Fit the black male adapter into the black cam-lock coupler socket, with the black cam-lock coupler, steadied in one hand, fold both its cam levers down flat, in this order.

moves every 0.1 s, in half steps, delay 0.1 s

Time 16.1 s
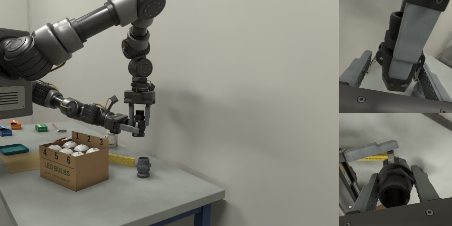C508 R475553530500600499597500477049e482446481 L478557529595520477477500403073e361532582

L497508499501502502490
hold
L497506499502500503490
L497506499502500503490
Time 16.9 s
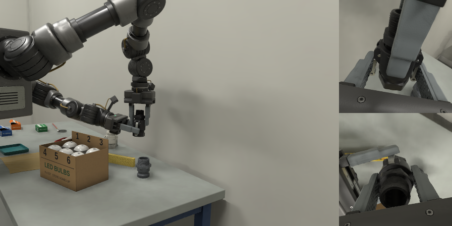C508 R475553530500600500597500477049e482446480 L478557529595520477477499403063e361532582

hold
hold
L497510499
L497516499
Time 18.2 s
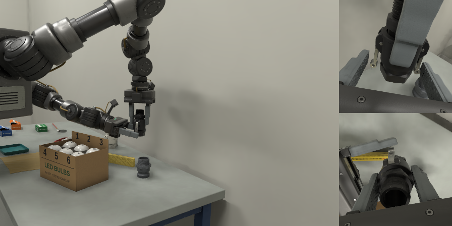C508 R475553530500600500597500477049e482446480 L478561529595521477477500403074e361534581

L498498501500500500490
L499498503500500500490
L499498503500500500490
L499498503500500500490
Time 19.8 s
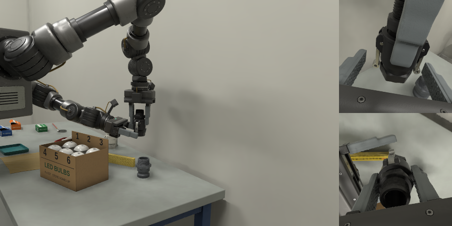C508 R475553530500600500597500477049e482446480 L478561529595521477476500403089e361534582

R506498494 L424486518
R514498481500496500500 L407476522
R533498459500492500500 L413470521
R555500434500486500500 L430474514e458486549
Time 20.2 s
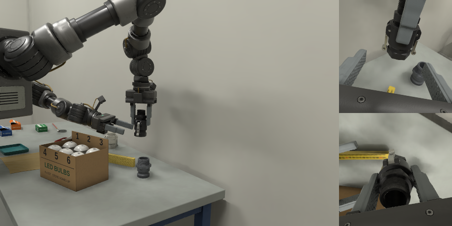C508 R478553527500600500598500478049e483446478 L462558533595521477477500403089e352534592

R570502417500478500500 L457484507
R574504412500472500500 L483494499
R573506414500466500500
R569512419499460498500
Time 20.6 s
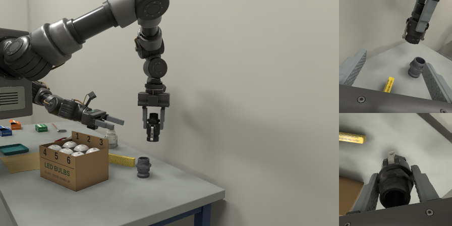C508 R492553511499600500600501495049e486449461 L455555534595521477477500403089e346532599

R564526425499454498500
R556544433499450498500 L498500501
R546568446499452498500
R534588464499460498500
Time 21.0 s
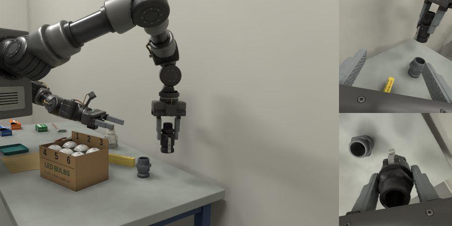C508 R504560496500600500596500528049e487456447 L455555535595521477476500403089e346532599

R519592478499472498500
R508582490500482500500
R502560496502490499500
R500540500
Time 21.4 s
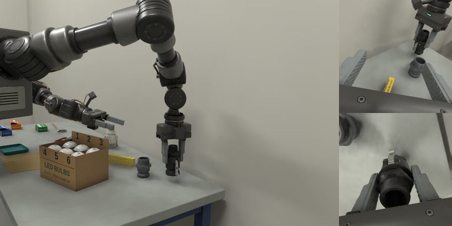C508 R508578492499600499589501545049e491466449 L455555535595521477476500403089e346532599

R500524500
R498514501500498500500
R498506501
hold
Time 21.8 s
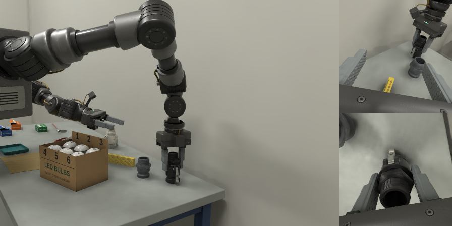C508 R508583492500600500588500547049e492470450 L455555534595521477476500403089e346532599

hold
hold
R500504500500500500523
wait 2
R500502500
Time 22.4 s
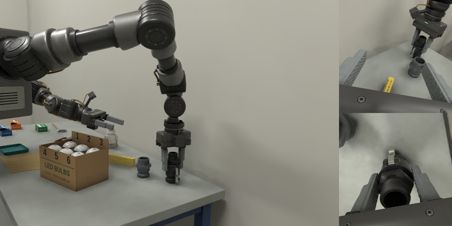C508 R508583492500600500588500547057e493470450 L455555534595521477476500403089e346532599

hold
hold
R497482499
R498450501
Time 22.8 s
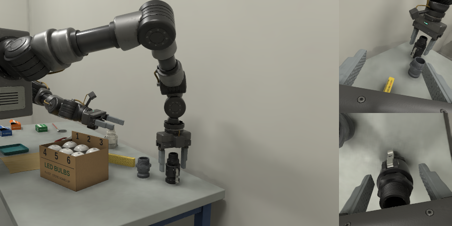C508 R508584492500600500588500547072e493470450 L455555535595521477476500403089e346532599

R500418500
R500398500
R497402499
R498418501
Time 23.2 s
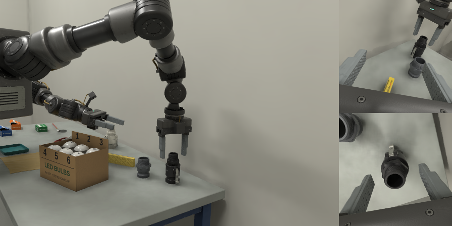C508 R508569492500600501588500547072e489462445 L455555535595521477476500403089e346532599

R499450498
R500476500
hold
R500500500
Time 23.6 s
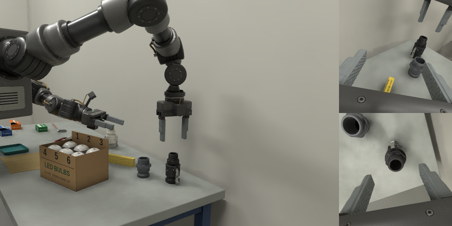C508 R508557492500600500588500547072e486456443 L455555535595521477476500403089e346532599

hold
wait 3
R499500503
hold
hold
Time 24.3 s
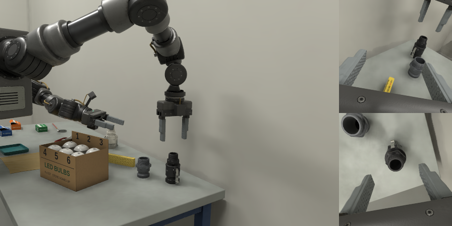C508 R508557492500600500588500547072e486456443 L455555535595521477476500403089e346532599

hold
hold
hold
hold
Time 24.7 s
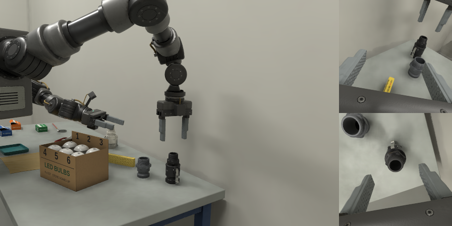C508 R508557492500600500588500547072e486456443 L455555535595521477476500403089e346532599

hold
hold
hold
hold
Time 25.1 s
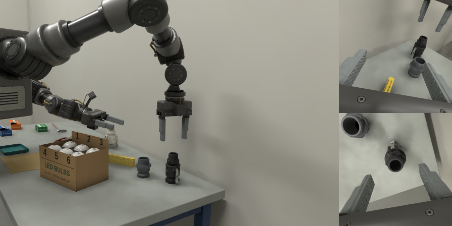C508 R508557492500600500588500547072e486456443 L455555535595521477476500403089e346532599

done
